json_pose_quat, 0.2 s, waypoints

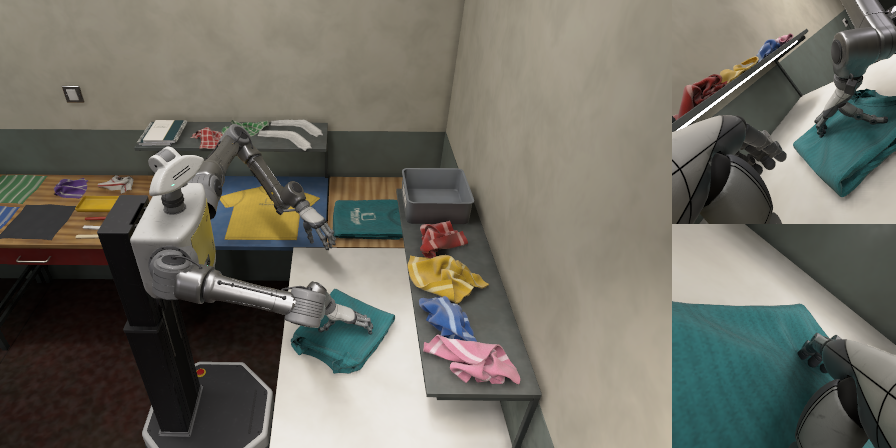R 587 5 1, 0 0 -100, 100 1 0, 104, tips 6 -39 114, 25 142 112, 7 143 112, -12 143 108. L 481 307 173, 25 -24 -94, -67 66 -34, 99, tips 9 7 134, 25 -108 135, 7 -109 135, -11 -109 132. Base. Camera 568 -1290 1485, -1 80 -61, 100 1 0
{"right": {"position": [0.587, 0.005, 0.001], "rotation": [0.001, -0.702, -0.712, 0.000], "gripper": 0.104, "thumb": [0.006, -0.039, 0.114], "index": [0.025, 0.142, 0.112], "middle": [0.007, 0.143, 0.112], "ring": [-0.012, 0.143, 0.108]}, "left": {"position": [0.481, 0.307, 0.173], "rotation": [0.069, -0.378, 0.909, -0.158], "gripper": 0.099, "thumb": [0.009, 0.007, 0.134], "index": [0.025, -0.108, 0.135], "middle": [0.007, -0.109, 0.135], "ring": [-0.011, -0.109, 0.132]}, "base": [0.000, 0.000, 0.000]}

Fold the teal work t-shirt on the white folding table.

{"right": {"position": [0.583, 0.004, -0.002], "rotation": [-0.003, -0.781, -0.625, 0.002], "thumb": [0.005, -0.039, 0.115], "middle": [0.006, 0.142, 0.112]}, "left": {"position": [0.481, 0.306, 0.173], "rotation": [0.067, -0.374, 0.911, -0.159], "gripper": 0.098, "thumb": [0.009, 0.006, 0.134], "middle": [0.007, -0.108, 0.135], "ring": [-0.011, -0.110, 0.132]}}
